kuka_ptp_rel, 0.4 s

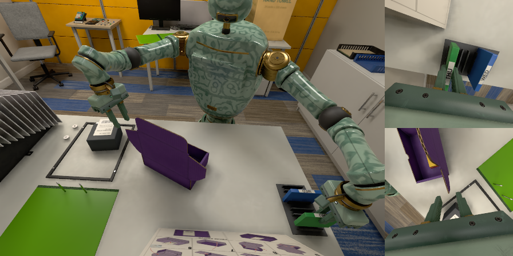R joints 101 17 -61 53 133 -137 -2, 646 -143 991, -5 19 -98, 100 0 -5, 34. L joints 71 61 -41 64 112 -125 -24, 540 557 857, 0 -1 -100, -88 -47 0, 13. Torso joints 221. Base. Camera 936 306 1409, -64 -35 -68, -51 86 4

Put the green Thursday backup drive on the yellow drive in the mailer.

R: PTP_REL {A1 0.04, A2 -0.24, A3 0.01, A4 -0.38, A5 -0.14, A6 0.01, A7 -0.14}
L: PTP_REL {A1 9.47, A2 0.36, A3 -2.80, A4 -0.66, A5 8.84, A6 -12.15, A7 8.12}
L: GRIP(0.0)
